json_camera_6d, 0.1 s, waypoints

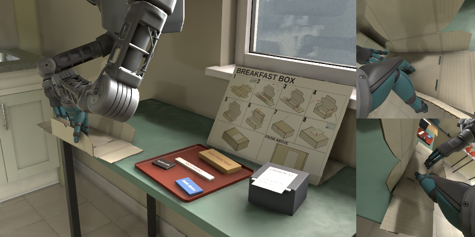R -481 7 1521, -8 89 44, 57 40 -72, 29, tips 56 104 74, 27 144 96, 4 153 102, -18 146 96. L -345 67 1311, -1 100 10, -2 10 -99, 96, tips 15 8 123, 21 -104 125, 4 -106 125, -13 -107 122. Base. Camera 1330, 0 -94 -33
{"right": {"position": [-0.481, 0.007, 1.521], "rotation": [0.821, -0.192, 0.538, 0.566, 0.404, -0.719], "gripper": 0.029, "thumb": [0.056, 0.104, 0.074], "index": [0.027, 0.144, 0.096], "middle": [0.004, 0.153, 0.102], "ring": [-0.018, 0.146, 0.096]}, "left": {"position": [-0.345, 0.067, 1.311], "rotation": [1.000, 0.017, -0.022, -0.024, 0.097, -0.995], "gripper": 0.096, "thumb": [0.015, 0.008, 0.123], "index": [0.021, -0.104, 0.125], "middle": [0.004, -0.106, 0.125], "ring": [-0.013, -0.107, 0.122]}, "base": [0.000, 0.000, 0.000]}

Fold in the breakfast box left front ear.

{"right": {"position": [-0.525, 0.003, 1.530], "rotation": [0.679, -0.246, 0.692, 0.727, 0.356, -0.587], "gripper": 0.030, "thumb": [0.055, 0.104, 0.075], "index": [0.028, 0.144, 0.096], "middle": [0.005, 0.155, 0.101], "ring": [-0.018, 0.146, 0.095]}, "left": {"position": [-0.344, 0.075, 1.311], "rotation": [1.000, 0.010, -0.026, -0.027, 0.062, -0.998], "gripper": 0.096, "thumb": [0.016, 0.008, 0.123], "index": [0.021, -0.106, 0.125], "middle": [0.002, -0.115, 0.125], "ring": [-0.013, -0.107, 0.122]}, "base": [0.000, 0.000, -0.001]}
